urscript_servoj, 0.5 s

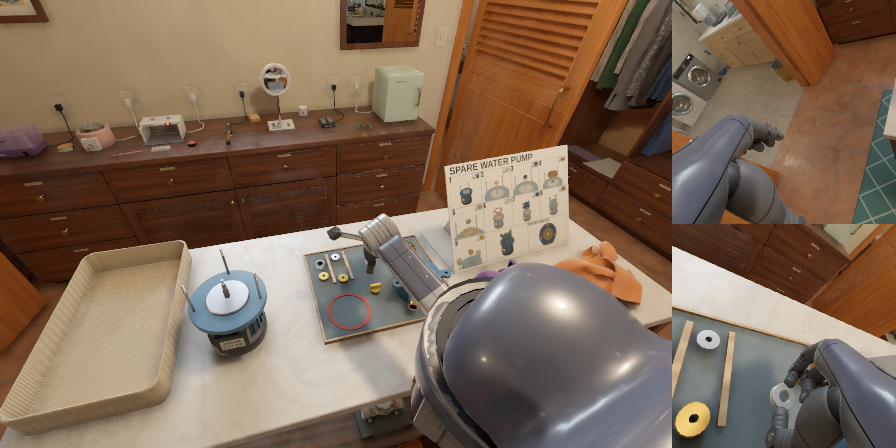R joints 82 39 -69 85 12 -73 45, 445 -512 37, 0 0 -100, 58 -81 0, 12, tips 17 28 106, 18 65 108, 6 44 64, -10 41 57, -21 40 52. L joints 95 86 -59 113 76 -90 33, 379 442 316, 0 0 -100, -94 -35 -1, 96, tips 15 12 123, 21 -106 124, 4 -106 125, -13 -107 122, -28 -104 102. Torso joints 643. Base. Head -43 40. Camera 78 -41 660, 57 -53 -63, -68 -73 0
servoj([1.4336, 0.6830, -1.2058, 1.4913, 0.2082, -1.2722, 0.7833]) # right
rq_move(223) # right
set_thumb([0.017, 0.028, 0.106]) # right
set_index([0.018, 0.065, 0.108]) # right
set_middle([0.006, 0.044, 0.064]) # right
set_ring([-0.010, 0.041, 0.057]) # right
set_little([-0.021, 0.040, 0.052]) # right
servoj([1.6517, 1.5068, -1.0350, 1.9638, 1.3241, -1.5694, 0.5776]) # left
rq_move(0) # left
set_thumb([0.015, 0.012, 0.123]) # left
set_index([0.021, -0.106, 0.124]) # left
set_middle([0.004, -0.106, 0.125]) # left
set_ring([-0.013, -0.107, 0.122]) # left
set_little([-0.028, -0.104, 0.102]) # left
set_torso([0.643])
set_base([0.000, 0.000, 0.0000])
set_head([-0.7453, 0.6997])

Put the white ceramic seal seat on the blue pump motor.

servoj([1.4220, 0.7064, -1.1822, 1.5203, 0.2283, -1.3198, 0.7764]) # right
rq_move(255) # right
set_thumb([0.017, 0.029, 0.105]) # right
set_index([0.019, 0.059, 0.106]) # right
set_middle([0.006, 0.046, 0.062]) # right
set_ring([-0.010, 0.042, 0.056]) # right
set_little([-0.021, 0.041, 0.051]) # right
set_base([0.000, 0.000, 0.0001])
